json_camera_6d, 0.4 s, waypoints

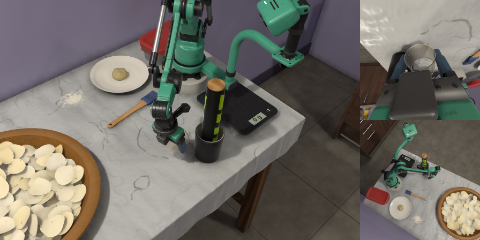R -19 63 1026, 13 48 87, -82 -43 37, 55. Camera 850, 4 -69 -72
{"arm": {"position": [-0.019, 0.063, 1.026], "rotation": [-0.550, 0.762, -0.341, -0.824, -0.431, 0.367], "gripper": 0.055}}

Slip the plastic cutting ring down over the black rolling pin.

{"arm": {"position": [-0.025, 0.009, 0.977], "rotation": [-0.378, 0.752, -0.540, -0.926, -0.294, 0.237], "gripper": 0.050}}
